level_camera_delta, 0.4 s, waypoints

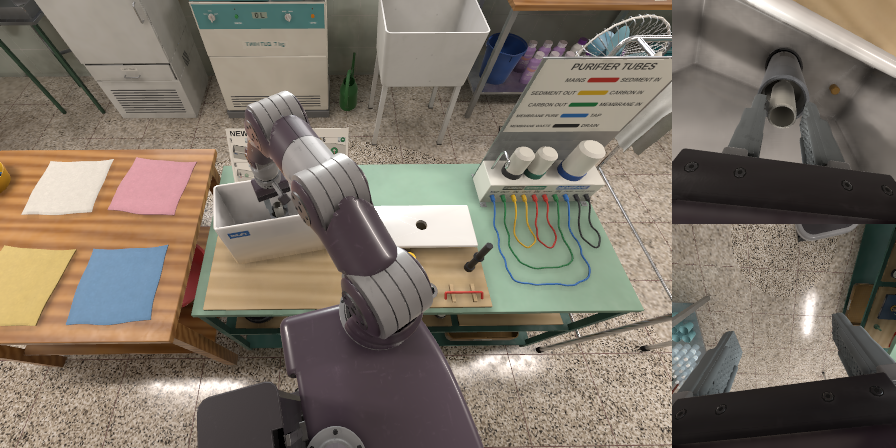R 418 546 -280, 0 100 0, -24 0 97, 94. L -182 811 540, 1 100 -1, -91 1 -41, 37. Base. Head 76 60. Camera 1033, 0 86 50, 100 0 0

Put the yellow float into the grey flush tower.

R500500499500500500500 L537443488501500501505 B500500500
